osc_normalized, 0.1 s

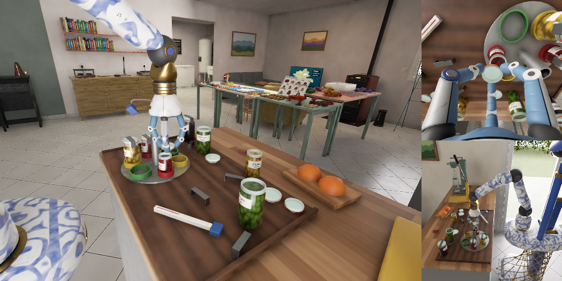R 472 95 119, 0 0 -100, 52 86 0, 34, tips 0 -24 146, 22 13 146, -22 13 146. Base. Camera 244 -432 366, 54 75 -38, 81 -58 3

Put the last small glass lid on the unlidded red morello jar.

[-0.009, 0.025, 0.000, -0.004, -0.005, 0.006, 0.73, 0.000, 0.000, 0.000, 0.000, 0.000, 0.000, 0.000, 0.000, 0.000, 0.000, 0.000, 0.000]
